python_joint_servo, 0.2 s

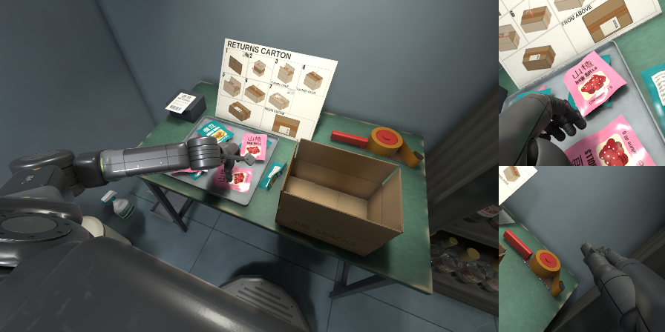R joints 33 99 -36 125 71 -32 29, 426 -362 1041, 27 7 -96, 93 25 28, 30, tips 56 104 75, 27 144 97, 4 154 102, -17 145 98, -40 123 85. L joints 35 57 -60 120 23 -72 75, 423 237 826, 1 -7 -100, -98 -19 1, 65, tips 15 -7 124, 21 -87 126, 4 -87 125, -13 -87 121, -28 -89 109. Torso joints 319. Base. Head 22 53. Camera 70 28 1401, 54 23 -81, 38 -92 -1
right.servo_j([0.576, 1.721, -0.637, 2.182, 1.232, -0.555, 0.502])
right.gripper.move(0.030)
right.move_thumb(0.056, 0.104, 0.075)
right.move_index(0.027, 0.144, 0.097)
right.move_middle(0.004, 0.154, 0.102)
right.move_ring(-0.017, 0.145, 0.098)
right.move_little(-0.040, 0.123, 0.085)
left.servo_j([0.616, 0.987, -1.039, 2.096, 0.394, -1.248, 1.304])
left.gripper.move(0.065)
left.move_thumb(0.015, -0.007, 0.124)
left.move_index(0.021, -0.087, 0.126)
left.move_middle(0.004, -0.087, 0.125)
left.move_ring(-0.013, -0.087, 0.121)
left.move_little(-0.028, -0.089, 0.109)
torso.move(0.319)
base.move(0.000, 0.000, 0.000)
head.move(0.392, 0.924)

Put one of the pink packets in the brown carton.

right.move_ring(-0.017, 0.145, 0.097)
left.servo_j([0.566, 0.955, -1.058, 2.024, 0.322, -1.180, 1.318])
left.move_thumb(0.015, -0.008, 0.124)
left.move_middle(0.005, -0.086, 0.125)
left.move_ring(-0.013, -0.088, 0.121)
left.move_little(-0.028, -0.088, 0.109)
head.move(0.391, 0.924)
